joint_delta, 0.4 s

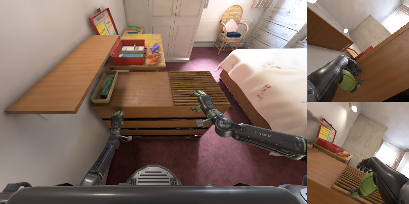R joints 44 72 -80 123 -38 -43 119, 491 -234 839, 64 25 -72, 75 1 67, 69, tips 15 5 125, 21 89 126, 4 89 126, -13 90 121, -27 88 110. L joints -1 10 -10 66 21 34 -9, 531 239 636, 87 0 -49, -49 0 -87, 17, tips 13 -30 124, 23 -62 126, 4 -60 126, -13 -60 121, -27 -60 109. Torso joints 343. Base. Head 0 50. Camera 97 -1 1307, 64 0 -77, 0 -100 0

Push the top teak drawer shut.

R488505497515491482497507t500496500i500503500m500502500r500502500l499506498 L454501510556502485490512t501505500i499494500m500493500r500491500l499490500 B500500500 E499500
